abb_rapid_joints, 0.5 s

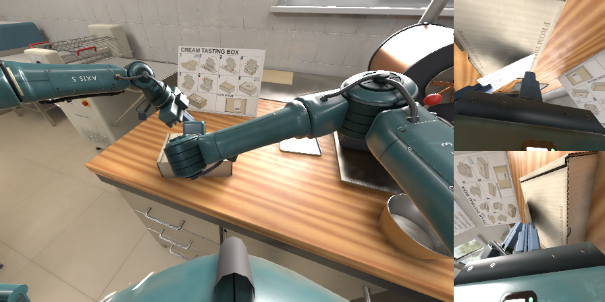R joints 97 0 -104 103 -145 89 17, 497 92 132, 86 6 -51, -51 -3 -86, 0. L joints 108 39 -114 84 -56 48 -58, 577 123 126, 23 -52 -82, 97 6 23, 0. Torso joints 391. Base. Head 2 42. Camera 113 3 440, 74 2 -68, 3 -100 0
T_ROB_R: MoveAbsJ [97.2,-0.1,-104.0,103.1,-144.6,88.7,17.0], vmax, fine, tool0;
T_ROB_R: g_MoveTo 0.0;
T_ROB_L: MoveAbsJ [107.6,39.0,-114.1,84.3,-56.2,48.4,-58.0], vmax, fine, tool0;
T_ROB_L: g_MoveTo 0.0;
Set_torso [391.0];
Set_base [0.0,0.0,0.0];
Set_head [1.8,42.5];

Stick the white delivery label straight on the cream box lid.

T_ROB_R: MoveAbsJ [94.0,-1.3,-107.3,104.1,-148.0,89.8,20.8], vmax, fine, tool0;
T_ROB_L: MoveAbsJ [105.1,34.6,-114.4,83.0,-58.0,44.8,-55.0], vmax, fine, tool0;
Set_base [-0.1,0.1,0.0];
